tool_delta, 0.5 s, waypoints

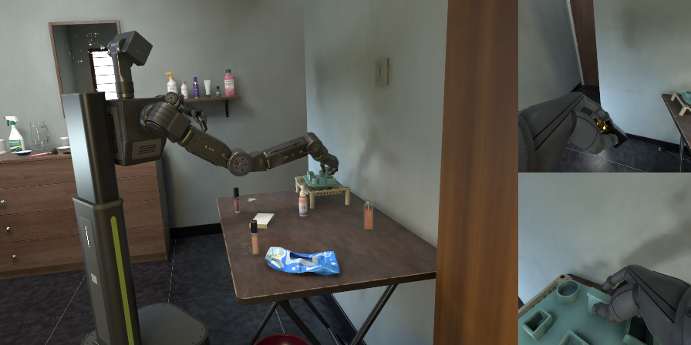R 265 378 1615, -9 85 53, 99 1 16, 6, tips 15 28 104, 21 48 105, 1 46 105, -9 36 47, -18 35 43. L -303 179 2031, 42 79 -45, -74 0 -68, 14, tips 14 -24 105, 19 -50 106, 5 -50 106, -9 -36 47, -18 -35 43. Base. Camera 1252, -1 22 98, 100 6 0

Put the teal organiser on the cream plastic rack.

R486500522500500500494t502531484i495483492m504487492r500499500l500500500 L500500500500500500486t502480493i498512496m500508497r500501500l501501501 B500500500
